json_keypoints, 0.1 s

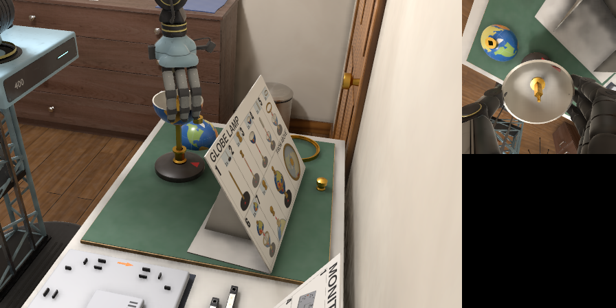R 534 63 221, 2 -4 -100, 51 -86 5, 119, tips 0 -73 176, 30 63 178, 0 69 178, -30 62 178. Base. Camera 874 -937 745, -16 82 -54, 98 21 3
{"arm": {"points": [531.5, 68.3, 341.2, 498.6, 123.1, 218.0, 569.9, 3.6, 224.6], "thumb": [0.0, -73.2, 175.8], "index": [30.3, 63.2, 178.0], "middle": [0.0, 69.5, 177.8], "ring": [-30.3, 62.3, 177.9]}, "base": [0.0, 0.0, 0.000]}

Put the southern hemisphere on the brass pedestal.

{"arm": {"points": [530.8, 67.9, 298.1, 502.5, 116.8, 175.2, 566.1, 9.9, 181.2], "thumb": [0.0, -58.5, 177.4], "index": [30.3, 54.1, 178.2], "middle": [0.0, 58.0, 178.9], "ring": [-30.3, 53.8, 178.2]}}
